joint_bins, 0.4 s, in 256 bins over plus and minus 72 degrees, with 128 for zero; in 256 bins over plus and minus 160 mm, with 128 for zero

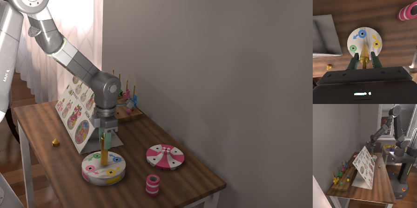R joints -5 34 100 0 45 -162, 489 -29 931, 0 0 -100, -23 -97 0, 36. Torso joints 478. Base. Camera -57 -792 1570, 64 62 -45, 73 -68 10

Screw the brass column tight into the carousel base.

128 128 128 128 129 121 1 128 128 128 128
